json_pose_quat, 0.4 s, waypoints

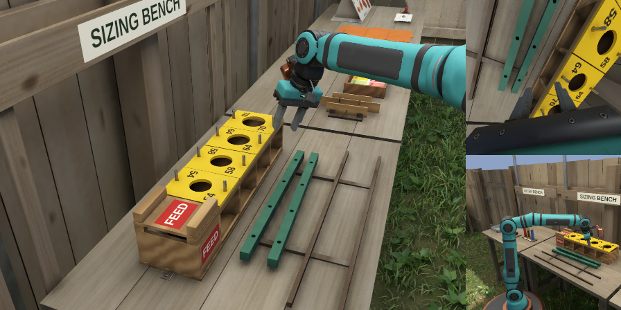R 704 -109 171, 27 14 -95, 39 89 24, 44. Camera -2 736 718, 64 -59 -50, -69 -73 -2
{"arm": {"position": [0.704, -0.109, 0.171], "rotation": [0.120, 0.214, 0.965, 0.097], "gripper": 0.044}}

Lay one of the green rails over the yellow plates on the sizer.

{"arm": {"position": [0.610, -0.063, 0.125], "rotation": [0.090, 0.454, 0.877, 0.128], "gripper": 0.045}}
